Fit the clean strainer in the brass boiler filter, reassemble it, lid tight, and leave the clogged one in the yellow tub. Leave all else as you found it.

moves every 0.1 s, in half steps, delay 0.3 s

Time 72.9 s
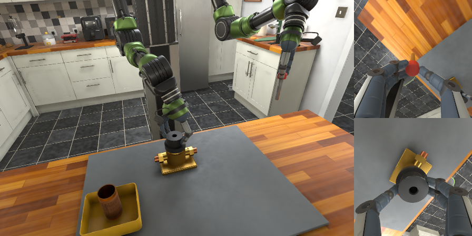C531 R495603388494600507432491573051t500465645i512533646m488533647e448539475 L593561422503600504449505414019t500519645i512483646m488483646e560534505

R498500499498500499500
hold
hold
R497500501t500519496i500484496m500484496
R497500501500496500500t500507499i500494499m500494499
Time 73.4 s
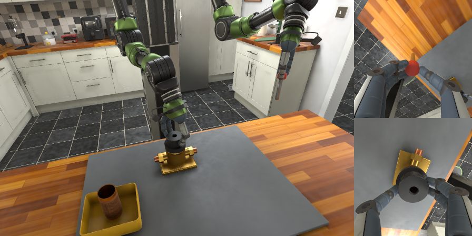C531 R495603388494600507437491577051t500466645i512533646m488533647e449539476 L593562422503600504449505414019t500519645i512483646m488483646e560534505

R496498502500492500500t500499500i500501500m500501500
R496494502500484500500t500498500i500502500m500502500
R498494503500464500500t500497500i500503500m500503500
R498494503500442500500t500497500i500504500m500504500
R499496502500412500500t500494500i500506500m500506500
R498498503500388500500
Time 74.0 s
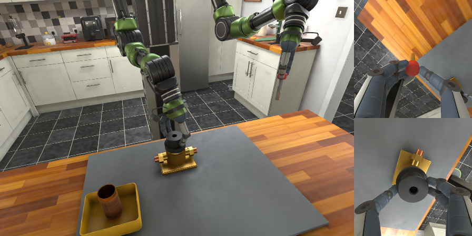C531 R495603388493600506430491571057t500462645i512536646m488536647e448539475 L593562421503600504449505414019t500519645i512483646m488483646e560534505

R499498502501372498500t500498500
R500498500501368498500t500500501
R500496500501368498500
R499496502501368498500
R498496503501366498500
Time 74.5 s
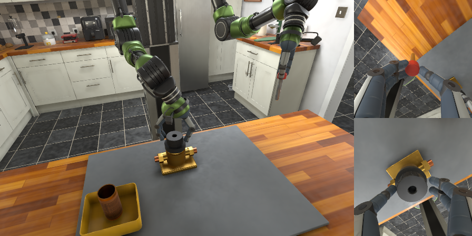C531 R495602388490600500401490495067t500457645i512541646m488541647e449534467 L593562422503600504449505414019t500519645i512483646m488483646e560534505

R498498503501366498500
R500498504500368500500
R500496504500368500500
R498496503502368501500
R498496503502368501500
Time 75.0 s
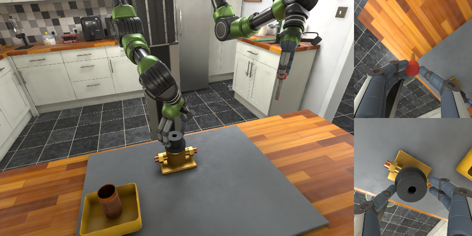C531 R495603388496600491453490412067t500458646i512541646m488541647e455523455 L593562421503600504449505414019t500519645i512483646m488483646e560534505

R497496505502368501500
R499496506502368501500
R497496505502368501500
R497494505500368500500
R496496507500368500500
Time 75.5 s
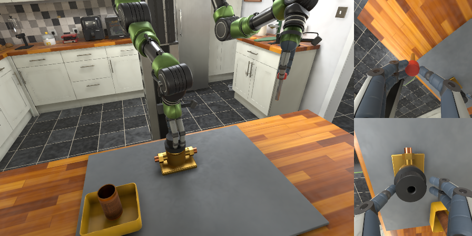C531 R495603387505600493559491420067t500458646i512541646m488541647e464513449 L593562421503600504449505414019t500519645i512483646m488483646e560534505

R496498507499366502500
R495498504499366502500
R496498502499368502500
R496498502499368502500
R496498502499368502500
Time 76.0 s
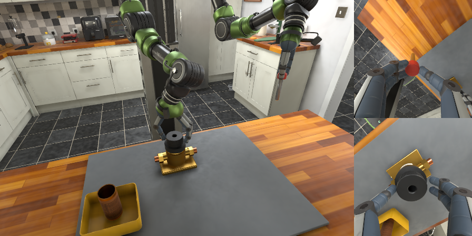C531 R495602388509600500600491499067t500458646i512541646m488541647e463524460 L593562422503600504449505414019t500519645i512483646m488483646e560534505

R498498503500368500500
R498498503500368500500
R496500502498368499500
R497502501498370499500
R497502501498388499500
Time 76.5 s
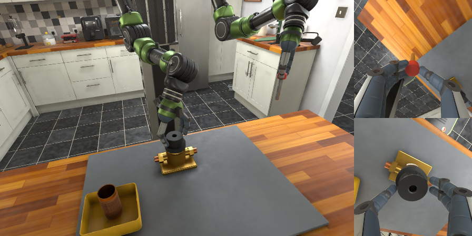C531 R495602388504600509543491590067t500458646i512541646m488541647e456535472 L593562422503600504449505414019t500519645i512483646m488483646e560534505

R498500499498412499500
R497500501498448499500
R497498501498476499500
hold
hold
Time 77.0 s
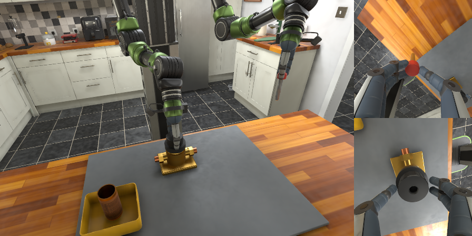C531 R495603388498600508477491597067t500458646i512541646m488541647e450539477 L593562421503600504449505414019t500519645i512483646m488483646e560534505

R498498503500500500500
Rt500504500i500496500m500496500
Rt500512500i500488500m500488500
R499500502500504500500t500512500i500488500m500488500
R499498502500508500500t500501499i500499500m500499500
R499498502500514500500t500509498i500494499m500495499
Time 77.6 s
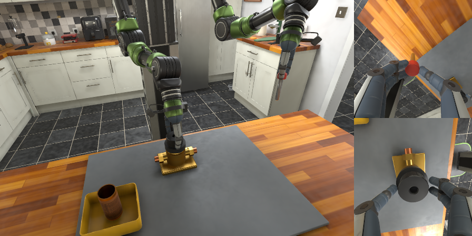C531 R495603388498600508474492596055t500464646i512535647m488535647e450539477 L593562422503600504449505414019t500519645i512483646m488483646e560534505

R499500502500530500500t500520495i500486497m500487497
R498498503500550500500t500526492i500480495m500481495
R498498503500582500500
R498498503500608500500t500527492i500478495m500479495
R498498503500626500500
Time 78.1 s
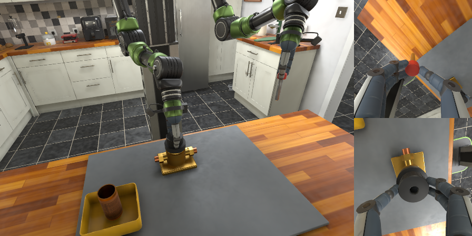C531 R495603388499600509491491599052t500466645i512534646m488534646e451539476 L593562421503600504449505414019t500519645i512483646m488483646e560534505

R498498503500634500500t500526492
R500498504499636502500
R500498504499636502500
R501498503500634500500
R501498503500634500500
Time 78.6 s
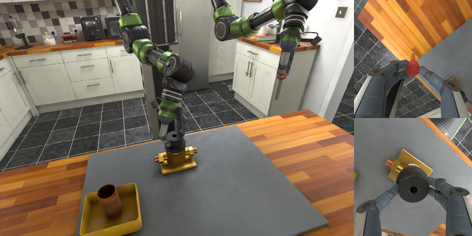C531 R494603388507600505580491559051t500466645i512534646m488533646e458533470 L592562422503600504449505414019t500519645i512483646m488483646e560534505

R501498503500634500500
R500498500502634501500
R500498500501634498500
R500498500501636498500
R499498502501636498500
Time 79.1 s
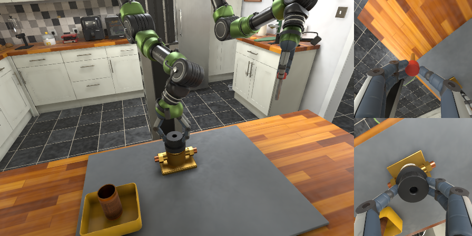C531 R495603388508600496592491461051t500465645i512533646m488533646e465520456 L592561422503600504449505414019t500519645i512483646m488483646e560534505

R499496502501636498500i500481496m500482496
R499498502499636497500
R499498502499636497500
R500498500499634497500
R500498500499634497500
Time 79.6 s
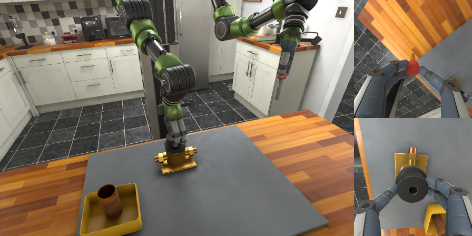C531 R495603388501600491523491403051t500464645i512532646m488532646e463513448 L593562422503600504449505414019t500519645i512483646m488483646e560534505

R498498499499634497500
R498498499499636497500
R498498499498636496500
R498498499497636498500
R498498499497636498500
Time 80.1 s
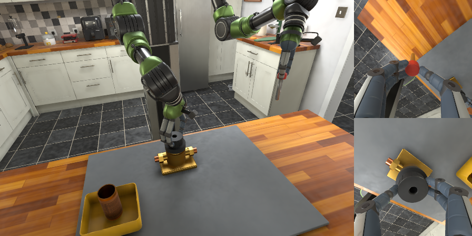C531 R495603388492600495422490438051t500465645i512533646m488532646e454526457 L593562422503600504449505414019t500519645i512483646m488483646e560534505

R498498499498636499500
R497498501498636499500
R497498501497630498500
R497498501497612498500
R497498501497588498500
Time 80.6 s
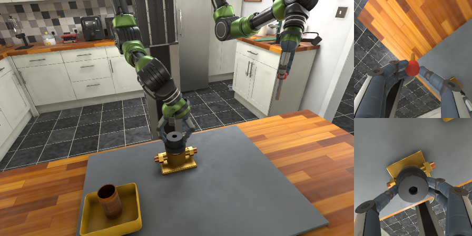C531 R495603388491599504407490537051t500465645i512533646m488533646e449536470 L593562421503600504449505414019t500519645i512483646m488483646e560534505

R497498501498554499500
R497498501497526501500
hold
hold
hold
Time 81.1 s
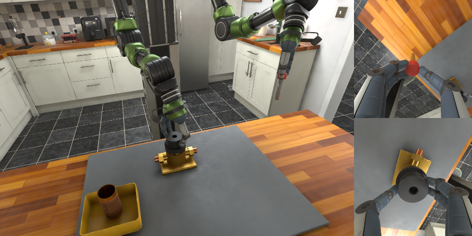C531 R495604388494600507437491577051t500465645i512533646m488533646e449539476 L593562422503600504449505414019t500519645i512483646m488483646e560534505

R497498501500498500500t500521496i500485497m500485497
R497496501500496500500t500507499i500495499m500495499
R497496501500492500500t500499500i500501500m500501500
R499494502500484500500t500498500i500502500m500502500
R498494503501464498500t500497500i500503500m500503500
R498496503501442498500t500496500i500504500m500504500
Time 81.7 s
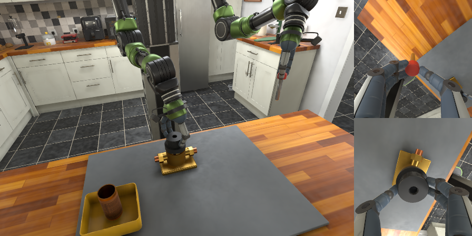C531 R495603388494600506436491576054t500464645i512534647m488534646e449539476 L593562422503600504449505414019t500519645i512483646m488483646e560534505

R498498503500412500500t500494500i500506500m500507500
R498498503500388500500t500496500m500505500
R499498502500374500500
R500498500501368498500t500500501
R499498502501368498500
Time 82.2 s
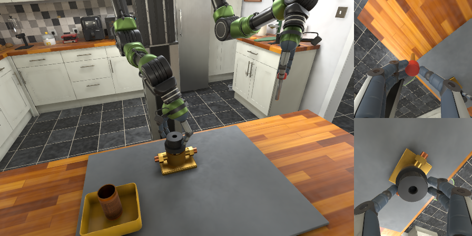C531 R495603388491600504411490544065t500458645i512540647m488540647e448537472 L593562422503600504449505414019t500519645i512483646m488483646e560534505

R499498502501368498500
R499496502501368498500
R499496502500366500500
R498496503502366501500
R499498506502368501500
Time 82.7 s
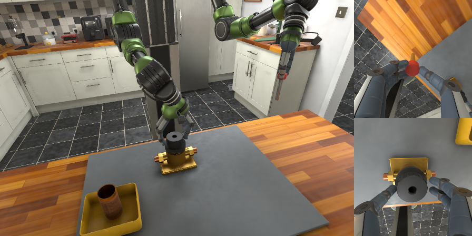C531 R495603388493600494421490439067t500457646i512541647m488541647e452528459 L593562421503600504449505414019t500519645i512483646m488483646e560534505

R500496504502368501500
R499496506502368501500
R497494505502368501500
R496494507502368501500
R497494505500368500500
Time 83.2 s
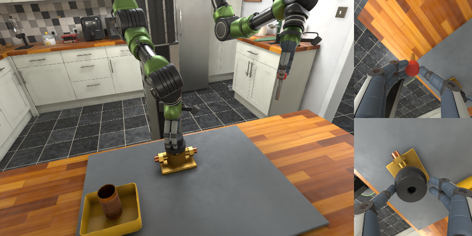C531 R495603387500600490502490400067t500458646i512541647m488541647e461514449 L593562421503600504449505414019t500519645i512483646m488483646e560534505

R496496507500368500500
R497496505500368500500
R497498505499368502500
R496498502499366502500
R496498502499366502500
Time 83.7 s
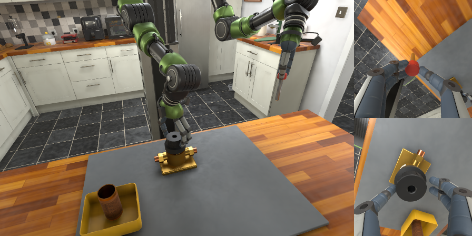C531 R495603388509600496591490459067t500457646i512541647m488541647e465518454 L593562422503600504449505414019t500519645i512483646m488483646e560534505

R496498502499368502500
R496498502499368502500
R498498503499368502500
R498498503500368500500
R498502503500368500500
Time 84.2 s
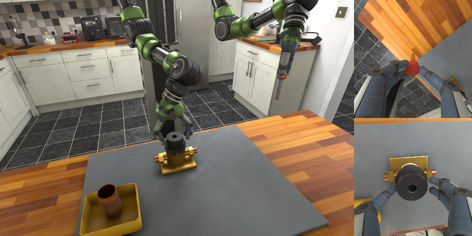C531 R495603388508600504587491548067t500457646i512541647m488541647e459531468 L593562422503600504449505414019t500519645i512483646m488483646e560534505

R496502502498372499500
R497502501498388499500
R497500501498412499500
R496498500498446499500
R497498501
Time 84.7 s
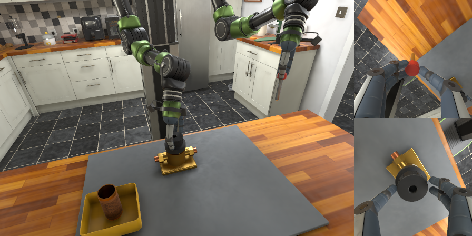C531 R495603388500600509498491600067t500457646i512541647m488541647e452539476 L593562422503600504449505414019t500519645i512483646m488483646e560534505

hold
hold
R498498503500500500500
Rt500504500i500496500m500496500
Rt500512500i500488500m500488500
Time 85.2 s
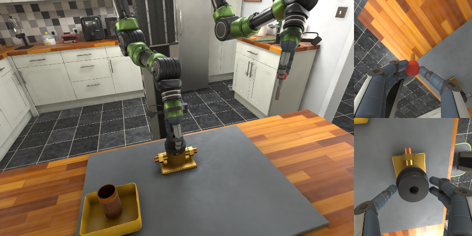C531 R495603388498600508474492596067t500457646i512541647m488541647e450539477 L593562421503600504449505414019t500519645i512483646m488483646e560534505

R499500502500504500500t500512500i500488500m500488500
R499500502500508500500t500501500i500499500m500499500
R499498502500514500500t500506498i500497499m500497499
R496500502500530500500t500517495i500488497m500489497
R496500502500550500500t500526492i500481496m500481496
R498498503500582500500i500481496
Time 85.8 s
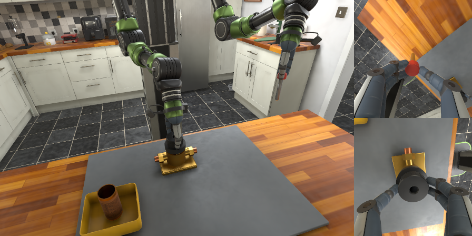C531 R495603388498600508477492597055t500463646i512536647m488535647e450539477 L593562422503600504449505414019t500519645i512483646m488483646e560534505

R498498503500608500500t500527492i500478495m500479495
R497498505500626500500
R498498503499634502500
R498498503499636502500
R500498504499636502500
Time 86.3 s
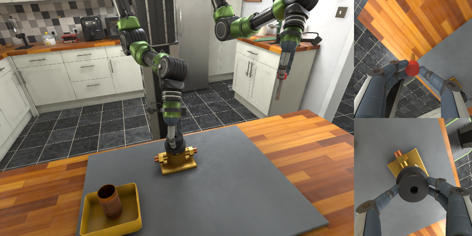C531 R495604388503600509531491595051t500466645i512534646m488534646e455536474 L593562421503600504449505414019t500519645i512483646m488483646e560534505

R500498504500634500500
R501498503500634500500
R501498503500634500500
R501498503502634501500
R501498503501634498500
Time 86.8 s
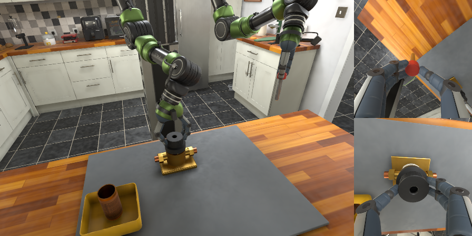C531 R494604388509600501597491522051t500466645i512534646m488533646e462526462 L592562422503600504449505414019t500519645i512483646m488483646e560534505

R502498501501636498500
R500498500501636498500
R500496500501636498500
R499496502499636497500i500481496m500482496
R499498502499634497500
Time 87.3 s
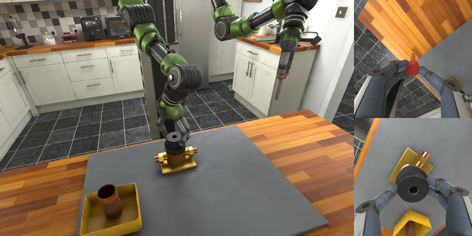C531 R495604388505600492560491421051t500464645i512533646m488532646e466510447 L593561422503600504449505414019t500519645i512483646m488483646e560534505

R499498502499634497500
R500498500499634497500
R500498500498636496500
R500498500498636496500
R498498499498636496500
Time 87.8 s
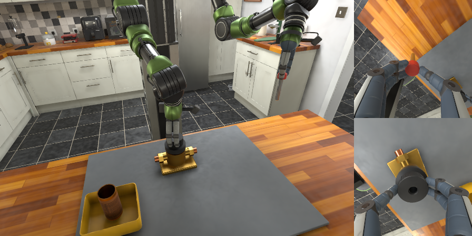C531 R495604388496600492473491404051t500464645i512533646m488532646e457520452 L593562422503600504449505414019t500519645i512483646m488483646e560534505

R498498499499636497500
R498498499498636499500
R498498499498634499500
R498498499497634498500
R497498501497632498500
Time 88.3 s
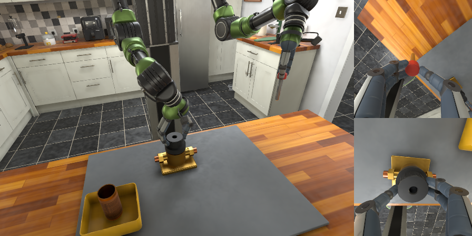C531 R495604388491600499404491475051t500465645i512533646m488533646e450533465 L593562422503600504449505414019t500519645i512483646m488483646e560534505

R497498501496614500500
R497498501497590501500
R497498501498554499500
hold
hold
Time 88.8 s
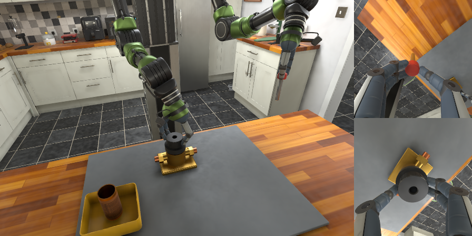C531 R495604388493600506429491570051t500465645i512533646m488533646e448539475 L593562421503600504449505414019t500519645i512483646m488483646e560534505

hold
hold
Rt500514497i500490498m500490498
R497496501499496502500t500499500i500499500m500499500
R497496501500492500500t500499500i500501500m500501500
R497494501500484500500t500498500i500502500m500503500
